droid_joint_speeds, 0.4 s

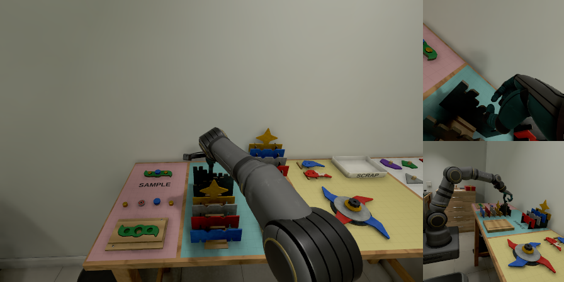R joints -15 16 4 83 -25 44 37, 581 133 102, 9 0 -100, 99 -11 9, 1, tips 15 29 90, 15 50 92, 5 36 62. Torso joints 381. Base. Camera 30 155 529, 87 -4 -50, -4 -100 0

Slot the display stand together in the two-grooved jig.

[-0.02, 0.01, -0.03, 0.16, -0.07, -0.16, 0.10, 0.98, 0.000, 0.000, 0.000, 0.000, 0.000, 0.000, 0.000, 0.000, 0.000, 0.000, 0.000, 0.000, 0.000]
